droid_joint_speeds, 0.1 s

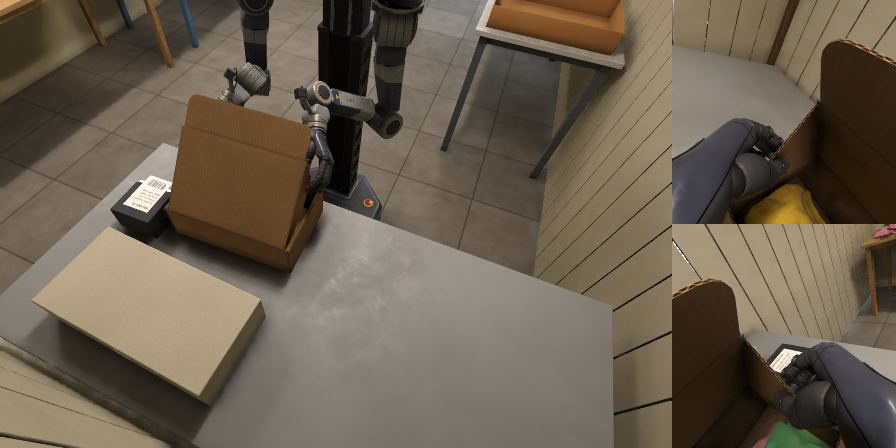R joints 53 6 -80 119 -40 -71 115, 511 -146 954, 80 34 -49, 39 -92 0, 0, tips 16 50 120, 21 66 125, 4 64 125, -12 60 121, -28 81 109. L joints 20 4 -55 118 -52 -79 121, 494 136 950, 83 -24 -50, -28 -96 -1, 1, tips 17 -63 119, 21 -80 125, 4 -76 125, -13 -74 121, -27 -87 110. Torso joints 553. Base. Camera 1048 450 1642, -55 -21 -81, -40 92 4

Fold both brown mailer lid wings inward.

[0.08, -0.22, -0.06, -0.06, -0.23, 0.13, 0.03, 1.00, 0.000, 0.000, 0.000, 0.000, 0.000, 0.000, 0.000, 0.000, 0.000, 0.000, 0.000, 0.000, 0.000, 0.000, 0.000, 0.03, -0.08, 0.03, -0.05, -0.03, 0.12, 0.02, 1.00, 0.000, 0.000, 0.000, 0.000, 0.000, 0.000, 0.000, 0.000, 0.000, 0.000, 0.000, 0.000, 0.000, 0.000, 0.000, 0.000, 0.000, 0.000, 0.00]
